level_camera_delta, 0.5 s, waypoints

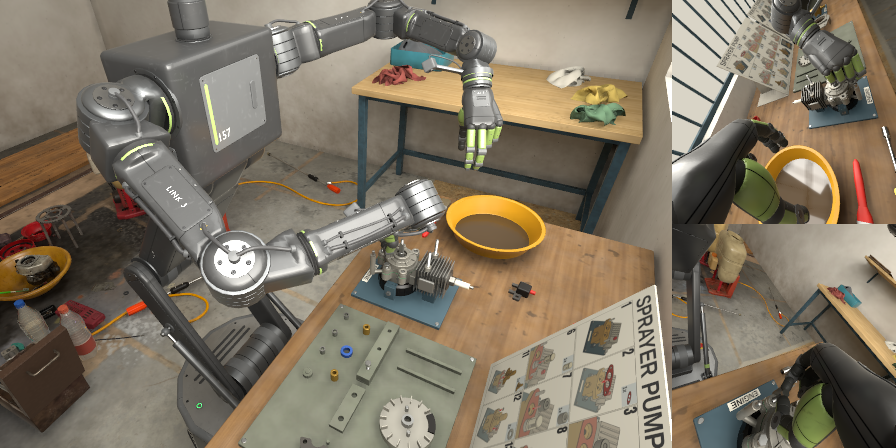R 87 562 678, -5 99 10, -11 -11 99, 0, tips 17 35 106, 19 55 108, 7 45 63, -10 43 56, -22 42 51. L 279 447 848, 0 100 -1, 0 1 100, 77, tips 15 -1 124, 24 -92 125, 6 -93 125, -10 -41 66, -21 -39 60. Base. Camera 1476, -1 60 80, 100 2 0

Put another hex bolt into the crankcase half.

R500502500500500500499t501504498i501495498m500499500r500500501l501499501 L500500500500500500499t500500500i500499501m500500500r500500500l500500500 B500500500
